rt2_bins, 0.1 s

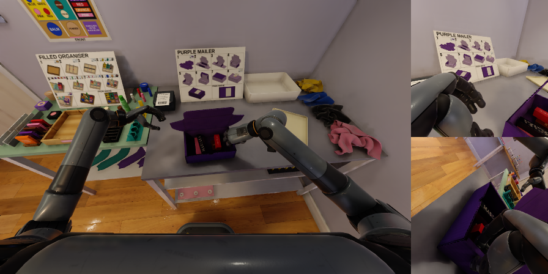R 491 -125 61, 33 3 -94, -7 100 1, 3, tips 15 34 123, 24 53 123, 6 55 123, -13 56 120. L 550 207 138, -8 -73 -68, -94 28 -19, 36, tips 17 -21 123, 26 -73 125, 6 -73 124, -15 -74 121. Base. Head 0 53. Camera 125 0 591, 61 0 -80, 0 -100 0

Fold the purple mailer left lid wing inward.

0 128 128 127 128 128 128 255 128 128 128 128 128 128 128 128 128 128 128 128 129 127 130 115 128 134 156 128 128 128 128 128 128 128 128 128 128 128 128 128 128 128 128 128
